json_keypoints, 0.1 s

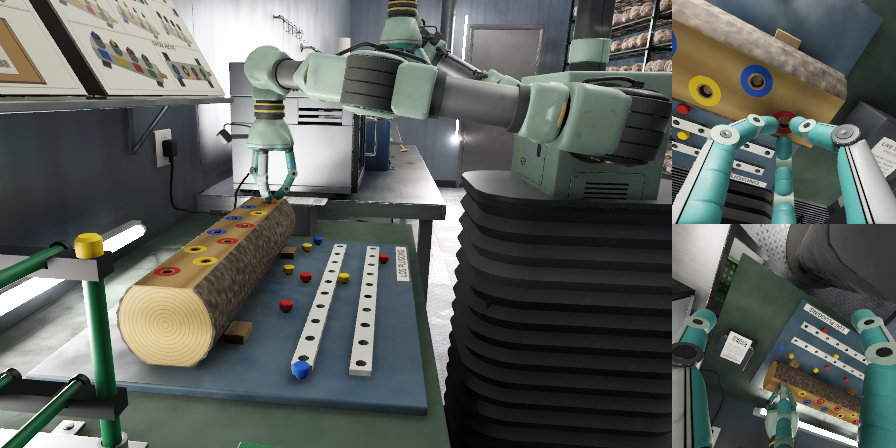R 362 -126 338, 0 0 -100, 0 100 0, 142, tips 0 -82 147, 71 41 147, -71 41 147. L 613 12 134, 0 0 -100, 81 -59 0, 14, tips 0 16 146, 14 -8 146, -12 -7 146. Base. Camera 392 957 331, 9 -96 -26, -100 -10 2
{"right": {"points": [362.2, -125.8, 457.6, 361.7, -206.6, 337.5, 361.9, -44.5, 337.8], "thumb": [0.0, -81.8, 146.7], "index": [70.7, 40.8, 146.7], "middle": [-70.7, 40.8, 146.7]}, "left": {"points": [612.9, 12.2, 254.0, 626.6, 2.3, 133.9, 598.9, 22.2, 134.0], "thumb": [0.0, 15.7, 146.2], "index": [13.8, -7.7, 146.1], "middle": [-11.8, -6.9, 145.9]}, "base": [0.0, 0.0, 0.000]}

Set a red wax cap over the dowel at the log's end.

{"right": {"points": [362.3, -125.5, 457.6, 361.8, -206.5, 337.6, 361.9, -44.4, 337.6]}, "left": {"points": [603.6, 24.6, 263.4, 626.1, 11.2, 143.7, 584.1, 38.1, 143.2], "thumb": [0.0, 22.4, 146.5], "index": [20.0, -11.2, 146.5], "middle": [-19.3, -10.9, 146.3]}, "base": [0.1, 0.0, 0.000]}
